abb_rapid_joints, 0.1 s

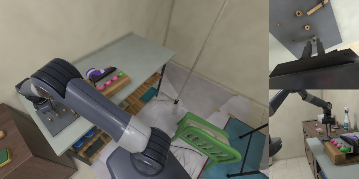R joints -33 59 57 1 64 120, 548 337 72, 1 -1 -100, -100 -4 -1, 18. Torso joints 511. Base. Camera -5 144 720, 52 -36 -78, -55 -83 1
MoveAbsJ [-32.7,58.8,57.2,0.6,63.6,120.2], vmax, fine, tool0;
g_MoveTo 18.1;
Set_torso [511.5];
Set_base [0.0,0.0,0.0];

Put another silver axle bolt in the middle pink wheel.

MoveAbsJ [-32.6,59.2,57.3,0.6,63.1,120.1], vmax, fine, tool0;
